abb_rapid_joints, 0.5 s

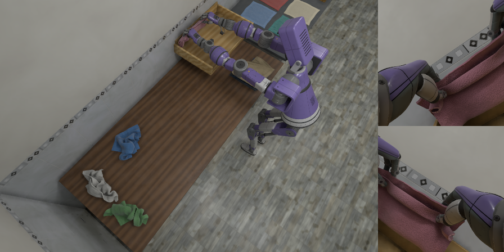R joints 112 1 -83 13 29 2 52, 874 -73 308, 76 17 -63, 61 15 78, 3, tips 15 43 124, 21 62 126, 4 59 127, -12 51 120. L joints 111 0 -79 12 -23 -10 101, 882 110 303, 79 -3 -62, -62 2 -79, 3, tips 15 -38 124, 21 -56 127, 4 -57 125, -13 -53 121. Torso joints 424. Base. Camera 54 1150 1583, 24 -33 -91, -78 -63 2
T_ROB_R: MoveAbsJ [112.2,0.7,-82.7,12.6,29.1,1.6,52.5], vmax, fine, tool0;
T_ROB_R: g_MoveTo 2.9;
T_ROB_R: Set_thumb [15.3,42.5,124.4];
T_ROB_R: Set_index [21.1,61.8,126.1];
T_ROB_R: Set_middle [4.1,59.1,126.5];
T_ROB_R: Set_ring [-12.3,50.7,120.1];
T_ROB_L: MoveAbsJ [111.2,-0.3,-78.5,11.5,-22.6,-9.8,100.8], vmax, fine, tool0;
T_ROB_L: g_MoveTo 3.2;
T_ROB_L: Set_thumb [15.5,-38.3,123.9];
T_ROB_L: Set_index [20.5,-56.5,127.0];
T_ROB_L: Set_middle [4.4,-56.6,125.0];
T_ROB_L: Set_ring [-12.8,-53.1,121.1];
Set_torso [423.7];
Set_base [0.0,0.0,0.0];

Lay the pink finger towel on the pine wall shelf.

T_ROB_R: MoveAbsJ [104.6,-0.7,-47.8,12.9,20.3,6.6,25.9], vmax, fine, tool0;
T_ROB_R: g_MoveTo 0.0;
T_ROB_R: Set_thumb [19.3,73.5,108.0];
T_ROB_R: Set_index [20.0,41.8,117.3];
T_ROB_R: Set_middle [4.7,46.7,120.5];
T_ROB_R: Set_ring [-11.8,49.7,119.3];
T_ROB_L: MoveAbsJ [104.2,8.3,-72.3,30.3,-35.2,-19.4,105.5], vmax, fine, tool0;
T_ROB_L: g_MoveTo 0.0;
T_ROB_L: Set_thumb [19.4,-68.1,109.4];
T_ROB_L: Set_index [19.6,-33.6,116.9];
T_ROB_L: Set_middle [4.9,-48.8,120.9];
T_ROB_L: Set_ring [-11.7,-50.2,120.1];
Set_base [-0.1,-0.1,0.0];
